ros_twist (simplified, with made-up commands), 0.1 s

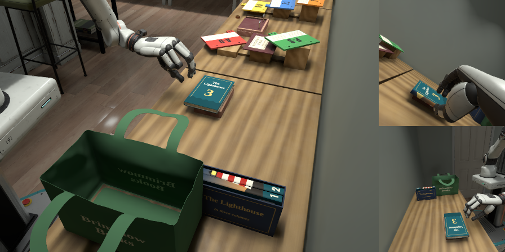R 518 429 90, 62 -13 -78, 76 -18 63, 30, tips 21 41 177, 34 92 178, 9 92 178, -14 57 93, -30 55 84. Base. Camera 728 -477 631, -16 75 -65, 98 21 0

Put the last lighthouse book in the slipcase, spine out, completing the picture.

twist: {linear: {x: -0.018, y: 0.008, z: -0.010}, angular: {x: 0.00, y: 0.00, z: 0.00}}
gripper: {position: 0.031}
thumb: {thumb_x: 0.000, thumb_y: 0.000, thumb_z: 0.000}
index: {index_x: 0.000, index_y: 0.000, index_z: 0.000}
middle: {middle_x: 0.000, middle_y: 0.000, middle_z: 0.000}
ring: {ring_x: 0.000, ring_y: 0.000, ring_z: 0.000}
little: {little_x: 0.000, little_y: 0.000, little_z: 0.000}
cmd_vel: {linear: {x: 0.000, y: 0.000}, angular: {z: 0.00}}
